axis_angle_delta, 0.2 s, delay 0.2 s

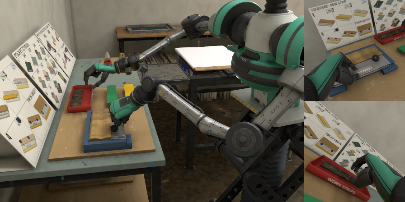R 583 -492 91, 63 -7 -78, 77 -9 63, 20, tips 15 29 124, 23 64 125, 7 64 125, -10 40 61, -22 40 55. L 500 -134 65, -2 -42 -91, -99 10 -2, 1, tips 15 -35 125, 16 -57 126, 6 -45 65, -10 -43 57, -21 -41 52. Base. Camera 624 833 559, -22 -89 -40, -97 25 -1

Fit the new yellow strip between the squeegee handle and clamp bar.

right position: -9.6 1.1 0.5; rotation: -0.09 -1.00 0.02 9.9; gripper: 2.2; thumb: 0.0 0.0 0.0; index: 0.0 0.1 0.0; middle: 0.0 0.1 0.1; ring: 0.0 0.0 0.3; little: 0.0 0.0 0.3
left position: 0.0 0.0 0.0; gripper: 0.0; thumb: 0.2 -0.8 -0.2; index: 0.1 0.7 -0.2; middle: 0.0 0.0 0.0; ring: 0.0 0.0 0.0; little: 0.1 0.0 0.0
base: 0.0 0.0 0.0
